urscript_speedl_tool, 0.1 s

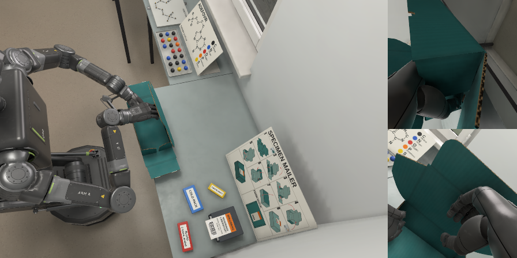R -101 1025 538, 32 93 19, 80 -37 47, 28, tips 15 26 124, 21 69 125, 4 69 125, -12 70 122, -27 72 109. L -111 1178 641, 70 68 23, -32 0 95, 0, tips 15 -39 124, 21 -52 125, 4 -51 125, -12 -49 122, -28 -49 109. Base. Camera 1200, 9 90 42, 99 -10 0

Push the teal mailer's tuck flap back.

speedl(in_tool([-0.032, 0.179, 0.028, 0.37, -0.03, 0.01]), a=5) # right
rq_move(175) # right
set_thumb([0.001, -0.027, 0.001]) # right
set_index([0.000, 0.016, 0.000]) # right
set_middle([0.000, 0.013, 0.000]) # right
set_ring([0.000, 0.000, 0.000]) # right
set_little([0.000, 0.000, 0.000]) # right
speedl(in_tool([0.000, 0.000, 0.000, 0.00, 0.00, 0.00]), a=5) # left
rq_move(255) # left
set_thumb([0.000, 0.000, 0.000]) # left
set_index([0.000, 0.000, 0.000]) # left
set_middle([0.000, 0.000, 0.000]) # left
set_ring([0.000, 0.000, 0.000]) # left
set_little([0.000, 0.000, 0.000]) # left
set_base([0.000, 0.000, 0.00])
